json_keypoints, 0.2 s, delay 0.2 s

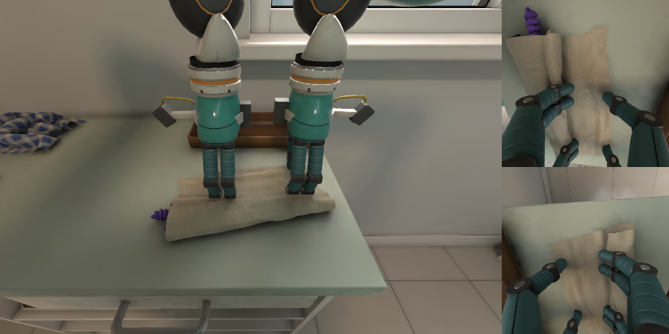R 425 -78 818, -6 0 -100, -100 2 6, 46, tips 0 -36 145, 12 27 146, -12 27 146. L 415 41 819, -8 0 -100, 100 -1 -8, 41, tips 0 34 145, 12 -24 146, -12 -24 146. Base. Head 0 42. Camera 192 0 1049, 74 0 -67, 0 -100 0
{"right": {"points": [432.1, -77.9, 938.1, 458.5, -78.0, 816.5, 392.4, -77.0, 820.2], "thumb": [0.0, -36.4, 145.0], "index": [11.5, 26.8, 145.8], "middle": [-11.5, 26.8, 145.7]}, "left": {"points": [424.3, 41.2, 938.3, 445.3, 41.1, 816.2, 384.5, 41.9, 821.0], "thumb": [0.0, 34.0, 144.6], "index": [11.5, -23.8, 145.6], "middle": [-11.5, -24.4, 145.7]}, "base": [0.0, 0.0, 0.000], "head": [-0.002, 0.733]}

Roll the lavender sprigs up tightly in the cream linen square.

{"right": {"points": [432.1, -78.4, 935.6, 452.1, -78.7, 814.1, 397.0, -77.8, 817.5], "thumb": [0.0, -30.5, 144.3], "index": [11.5, 22.0, 145.3], "middle": [-11.5, 22.0, 145.2]}, "left": {"points": [424.2, 41.6, 934.9, 446.0, 41.8, 812.3, 379.8, 42.8, 818.6], "thumb": [0.0, 32.4, 145.6], "index": [11.5, -30.9, 146.2], "middle": [-11.5, -31.3, 146.6]}, "base": [-0.1, -0.1, 0.000]}
